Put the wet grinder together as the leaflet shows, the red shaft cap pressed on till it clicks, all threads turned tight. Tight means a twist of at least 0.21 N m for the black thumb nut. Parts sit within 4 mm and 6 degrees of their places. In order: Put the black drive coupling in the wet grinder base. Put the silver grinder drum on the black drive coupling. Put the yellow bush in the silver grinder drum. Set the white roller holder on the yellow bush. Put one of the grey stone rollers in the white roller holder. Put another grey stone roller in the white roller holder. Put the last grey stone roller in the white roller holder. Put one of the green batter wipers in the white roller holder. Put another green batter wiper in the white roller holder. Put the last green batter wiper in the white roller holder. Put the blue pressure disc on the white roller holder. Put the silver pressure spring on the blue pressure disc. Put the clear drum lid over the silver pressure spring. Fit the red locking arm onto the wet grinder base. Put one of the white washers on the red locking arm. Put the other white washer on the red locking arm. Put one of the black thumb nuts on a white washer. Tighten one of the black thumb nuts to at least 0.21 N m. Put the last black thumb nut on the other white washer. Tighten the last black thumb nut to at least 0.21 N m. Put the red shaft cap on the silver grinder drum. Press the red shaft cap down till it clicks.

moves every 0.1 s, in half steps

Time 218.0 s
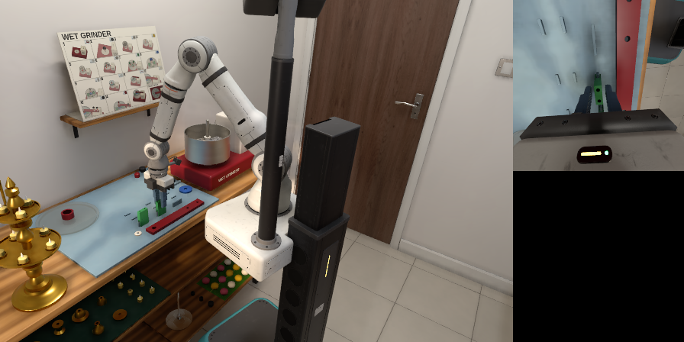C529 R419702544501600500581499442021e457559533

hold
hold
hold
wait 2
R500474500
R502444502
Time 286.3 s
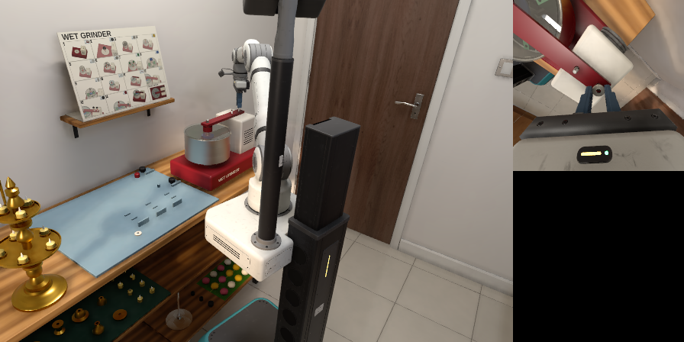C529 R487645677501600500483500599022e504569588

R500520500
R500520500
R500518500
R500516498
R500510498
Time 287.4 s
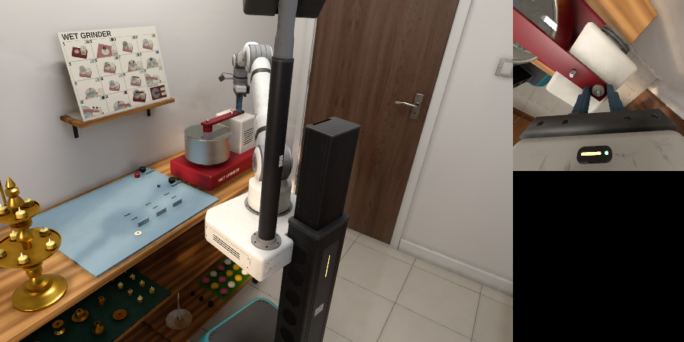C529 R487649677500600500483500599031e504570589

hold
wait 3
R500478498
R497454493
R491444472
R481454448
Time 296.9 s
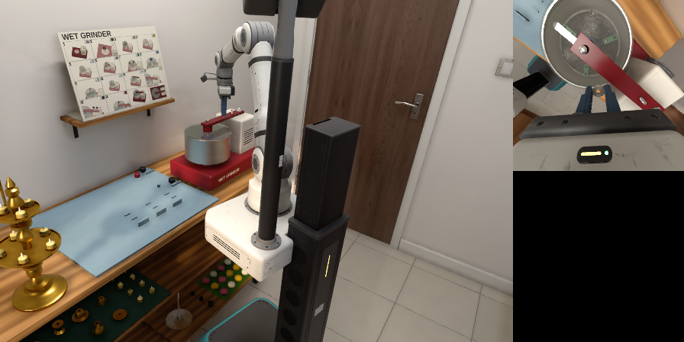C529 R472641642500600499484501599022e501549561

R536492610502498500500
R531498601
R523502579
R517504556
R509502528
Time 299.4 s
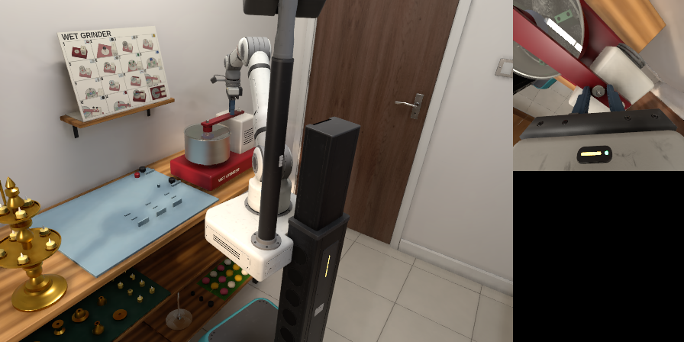C529 R479649666500600500483500599031e501563580

hold
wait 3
R500478498
R495456495500502500500
R480446484500504500500
R460456471500508500503
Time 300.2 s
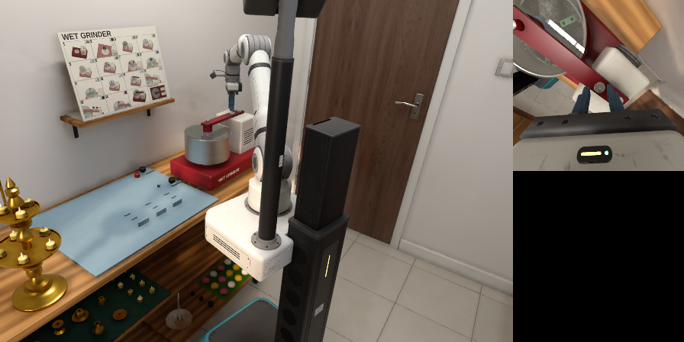C529 R477643665500600500485500599031e501561578

R435474454500512500500
R417492441500516500504
R408506433500518500500
R406514433500518500500
R408520433500518502500
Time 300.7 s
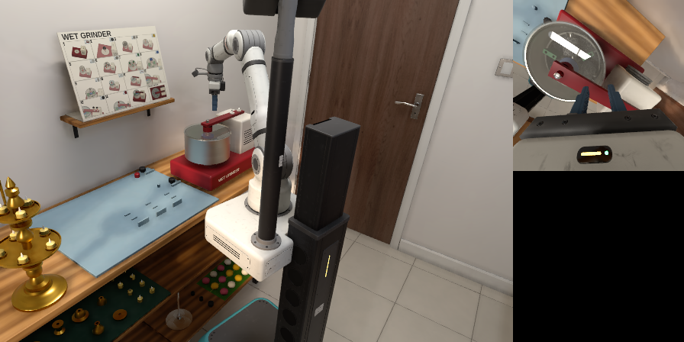C529 R458641651501600500498500600035e494556569

R408524433498518502503
R410526434498518502500
R410528434500518500500
R412534432500518500500
R414538432500518500503
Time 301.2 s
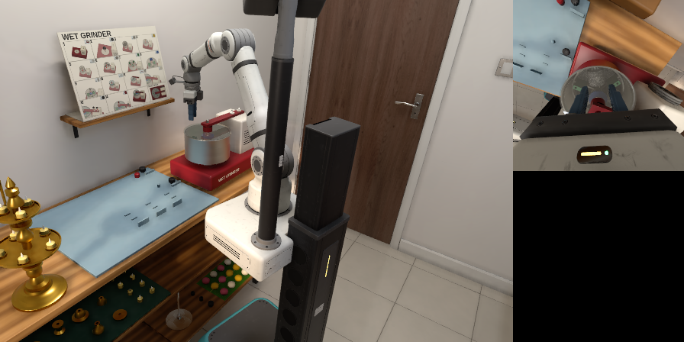C529 R435648634501600500514500599038e484555563

R420550433500518502500
R426558434500520502500
R438572436498522500500
R449582440498522500500
R463592445500524500500
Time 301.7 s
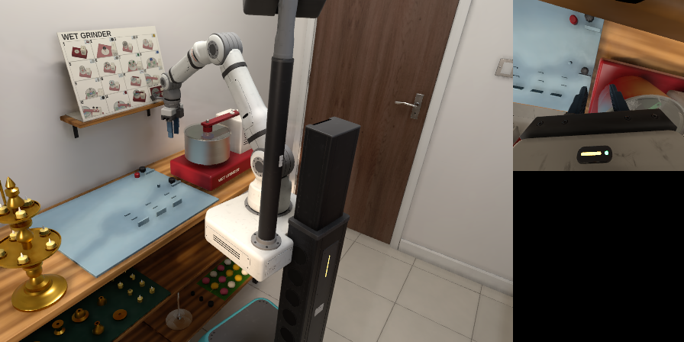C529 R418664618501600499531500595041e474559560

R476598449500524502500
R489604456500524502500
R500606464500524500500
R509602471500524500500
R514592478500522500500
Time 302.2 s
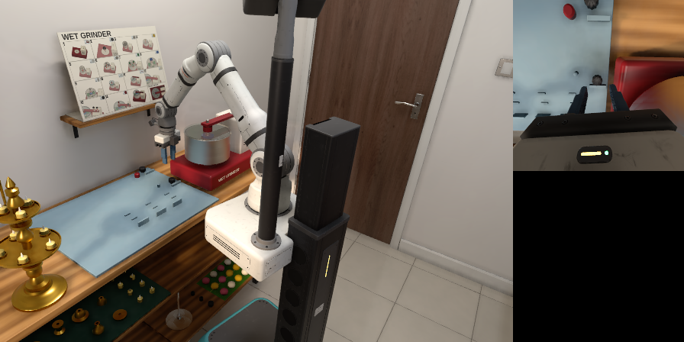C529 R415690607501600500551500586041e465566563

R515572484500516500500
R510552490500510500500
R505526495
R502508498500502502500
hold
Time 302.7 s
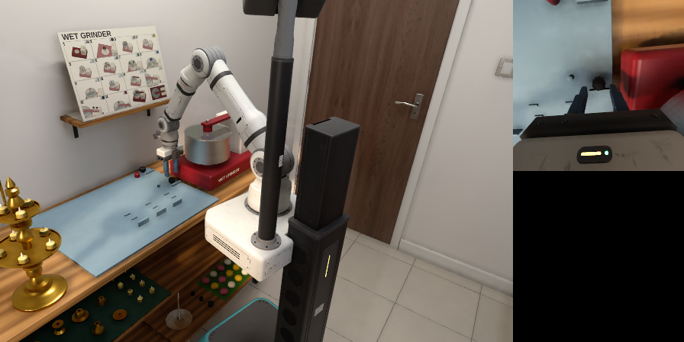C529 R418701605500600499558500582041e461571565

hold
hold
R500512500
R500524500
R500534500
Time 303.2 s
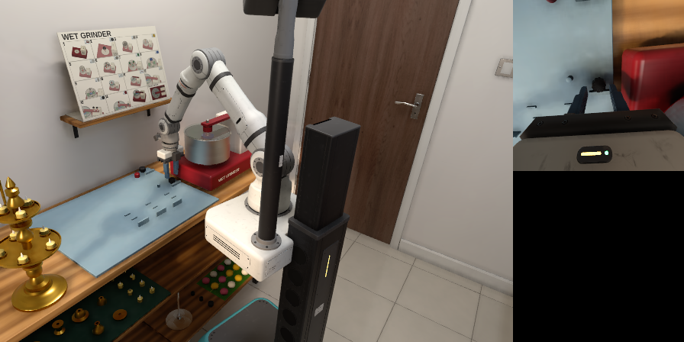C529 R418704605500600499558501582041e461572566

R500536500
R502532500
R502526500
hold
R500504500
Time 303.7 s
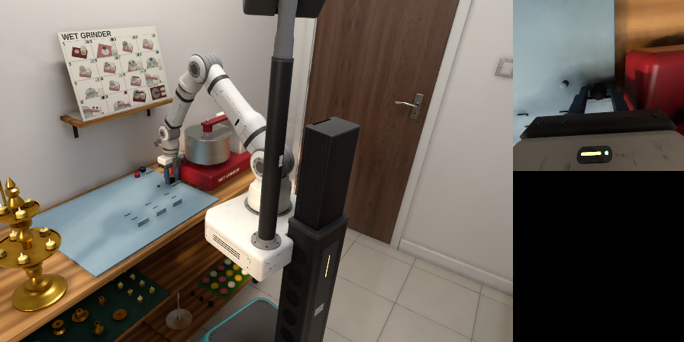C529 R418710605500600499558501582041e458576569

hold
R500500500500500498460
hold
hold
hold
hold
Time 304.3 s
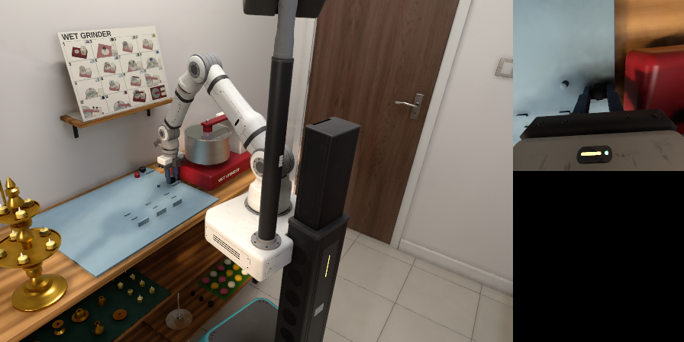C529 R418711605501600499558500582029e458577569

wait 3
R500474500
R498446500
R493414505500496502500
R488398508500492500500
R487388518500488500500
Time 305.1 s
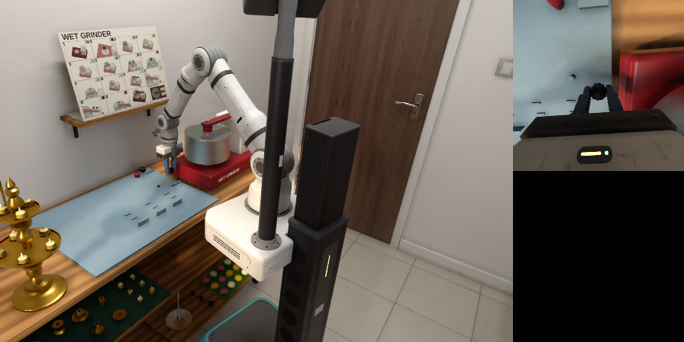C529 R416696606500600499556500583029e463569564

R490388525500486500500
R494390534500484500500
R501392543500482500500
R513398551500480500500
R525404557500480500500
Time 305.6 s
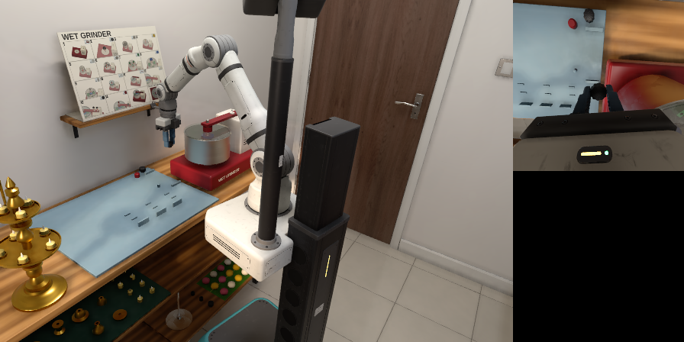C529 R416668615500600500543500590029e472560560

R540414564500480500500
R550422565500478500500
R563438570500478498500
R573448571500480498500
R581460571500482500500
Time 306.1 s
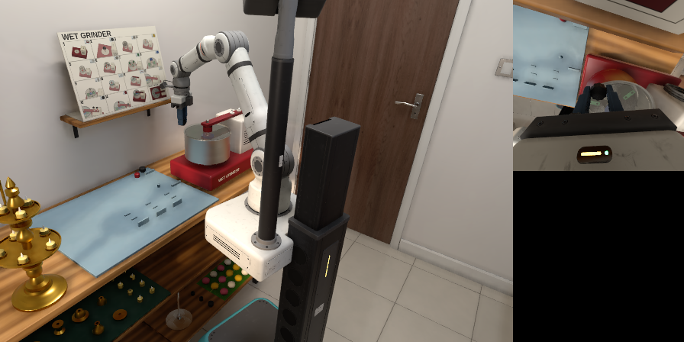C529 R429650632501600499526500597029e481557563

R585464570500482500500
R587470570502480500500
R587474572502480498500
R587476570500482498500
R589476570500482498500
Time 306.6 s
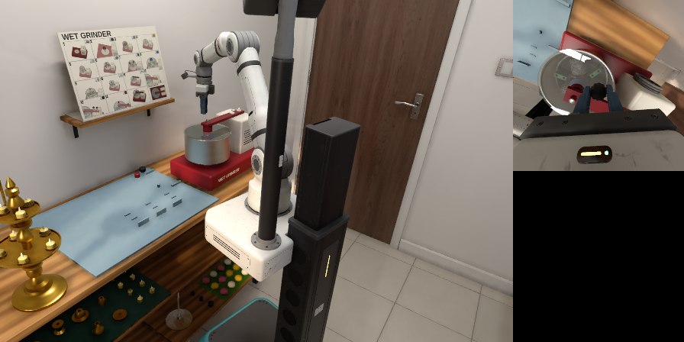C529 R450643649500600499510500600029e490558570

R589478570500482500500
R589482570500480500500
R590486568500482498500
R590488568500482498500
R586494564502482498500
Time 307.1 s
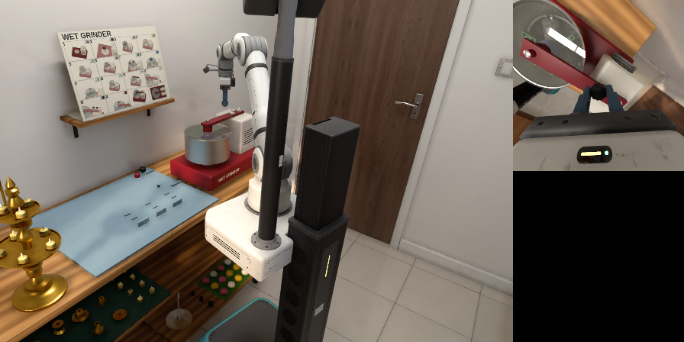C529 R473638667501600499493501600029e498563580

R582500557502484500500
R564504543500488500500
R544504530500492500500
R522504516
hold
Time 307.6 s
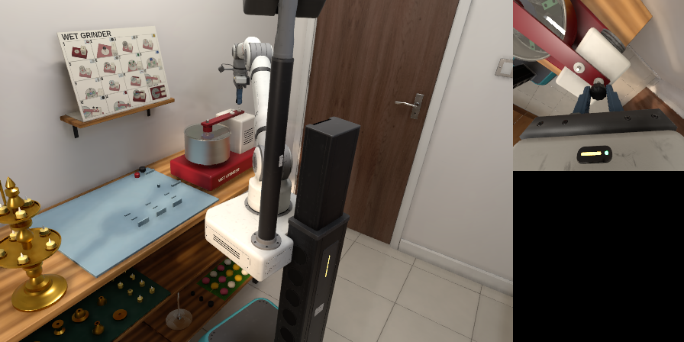C529 R487639677501600500484501599029e504568587

hold
hold
hold
R498510500
R498520500
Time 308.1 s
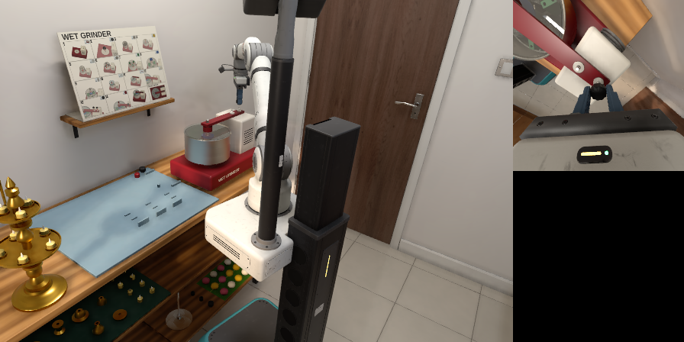C529 R487640677501600500484500599029e504568587

R498524500
R500520500
R500518500
R500518500
R500514500
